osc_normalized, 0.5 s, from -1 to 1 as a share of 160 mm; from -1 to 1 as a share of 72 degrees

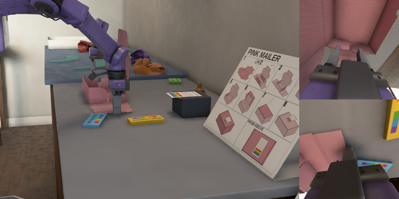R 507 -302 14, 0 -1 -100, -3 -100 1, 0. L 517 97 82, 2 0 -100, -100 3 -2, 54. Base. Camera 228 -1653 401, 28 93 -24, 96 -29 1

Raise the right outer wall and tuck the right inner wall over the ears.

[0.002, 0.123, 0.287, 0.000, 0.000, 0.000, 1.00, 0.000, 0.000, 0.000, 0.000, 0.000, 0.000, -0.17, 0.000, 0.000, -0.001]
